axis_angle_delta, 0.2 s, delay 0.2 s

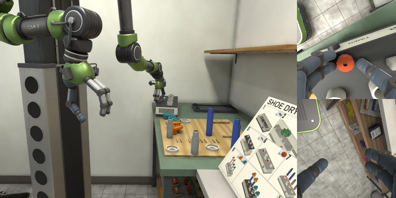R 199 -218 239, 37 0 -93, 93 0 37, 60, tips 0 -39 145, 12 38 146, -12 38 146. L 135 667 92, 0 0 -100, 24 97 0, 33, tips 0 25 145, 12 -25 146, -12 -24 147. Base. Camera 520 -685 396, -32 92 -21, 94 33 1

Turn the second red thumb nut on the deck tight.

right gripper: 6.0; thumb: 0.0 0.0 0.0; index: 0.0 0.0 0.0; middle: 0.0 0.0 0.0
left position: 0.2 0.3 0.3; rotation: 0.00 0.00 -1.00 20.7; gripper: 2.1; thumb: 0.0 -0.7 0.0; index: 0.0 0.6 0.0; middle: 0.0 0.8 0.0
base: 0.0 0.0 0.0
